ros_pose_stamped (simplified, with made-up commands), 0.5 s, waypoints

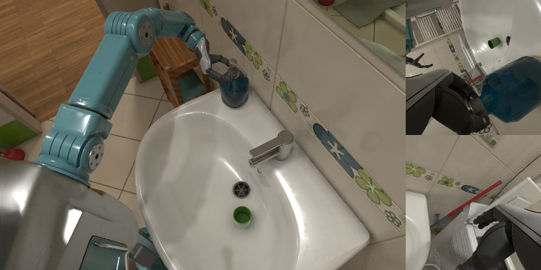R 433 33 1245, 0 0 -100, 100 0 0, 96, tips 15 -12 123, 21 106 124, 4 106 125. L 273 677 1014, 92 9 -38, -10 100 -1, 31, tips 19 -24 124, 21 -70 125, 4 -68 125. Camera 440 112 1712, -24 41 -88, 95 29 -13
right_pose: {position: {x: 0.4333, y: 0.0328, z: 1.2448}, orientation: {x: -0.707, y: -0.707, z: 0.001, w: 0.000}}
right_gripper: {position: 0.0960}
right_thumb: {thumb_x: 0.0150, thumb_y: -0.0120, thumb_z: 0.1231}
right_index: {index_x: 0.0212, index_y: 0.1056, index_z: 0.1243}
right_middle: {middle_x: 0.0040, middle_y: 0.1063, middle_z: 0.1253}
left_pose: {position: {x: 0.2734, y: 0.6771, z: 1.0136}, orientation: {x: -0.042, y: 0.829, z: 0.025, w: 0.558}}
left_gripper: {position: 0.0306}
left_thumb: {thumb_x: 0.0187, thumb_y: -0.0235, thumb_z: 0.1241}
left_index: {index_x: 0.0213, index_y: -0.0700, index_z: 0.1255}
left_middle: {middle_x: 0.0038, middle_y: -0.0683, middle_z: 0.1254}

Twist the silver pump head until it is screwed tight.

right_pose: {position: {x: 0.4330, y: 0.0326, z: 1.2446}, orientation: {x: -0.707, y: -0.707, z: 0.000, w: 0.000}}
left_pose: {position: {x: 0.2851, y: 0.6869, z: 1.0156}, orientation: {x: -0.266, y: 0.786, z: 0.179, w: 0.529}}
left_gripper: {position: 0.0157}
left_thumb: {thumb_x: 0.0176, thumb_y: -0.0515, thumb_z: 0.1151}
left_index: {index_x: 0.0204, index_y: -0.0501, index_z: 0.1195}
left_middle: {middle_x: 0.0042, middle_y: -0.0582, middle_z: 0.1216}
